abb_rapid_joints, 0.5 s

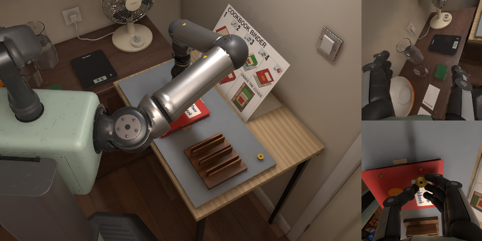R joints 116 51 -131 103 -67 11 -161, 517 -345 99, -1 0 -100, 49 -87 0, 10, tips 0 -14 145, 23 15 147, 0 13 146, -23 9 146. L joints 146 -12 133 143 70 -25 -167, 518 291 287, 79 -19 -59, -50 -75 -43, 126, tips 0 76 145, 23 -74 147, 0 -74 147, -23 -74 147. Torso joints 753. Base. Camera -448 -402 1195, 59 4 -81, 6 -100 0
T_ROB_R: MoveAbsJ [115.9,51.1,-131.0,102.7,-67.0,11.3,-161.4], vmax, fine, tool0;
T_ROB_R: g_MoveTo 9.5;
T_ROB_R: Set_thumb [0.0,-14.4,144.8];
T_ROB_R: Set_index [23.0,14.7,146.7];
T_ROB_R: Set_middle [0.0,12.8,145.7];
T_ROB_R: Set_ring [-23.0,9.0,145.6];
T_ROB_L: MoveAbsJ [145.6,-11.5,132.5,143.3,70.2,-24.8,-167.1], vmax, fine, tool0;
T_ROB_L: g_MoveTo 126.1;
T_ROB_L: Set_thumb [0.0,75.7,144.9];
T_ROB_L: Set_index [23.0,-74.1,146.5];
T_ROB_L: Set_middle [0.0,-74.1,146.5];
T_ROB_L: Set_ring [-23.0,-74.1,146.5];
Set_torso [752.5];
Set_base [0.0,0.0,0.0];

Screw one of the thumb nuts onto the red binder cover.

T_ROB_R: MoveAbsJ [115.8,51.1,-130.9,102.5,-66.8,11.3,-161.5], vmax, fine, tool0;
T_ROB_R: g_MoveTo 0.0;
T_ROB_R: Set_thumb [0.0,-11.2,143.7];
T_ROB_R: Set_index [23.0,10.5,145.1];
T_ROB_R: Set_middle [0.0,11.5,145.1];
T_ROB_R: Set_ring [-23.0,8.9,145.6];
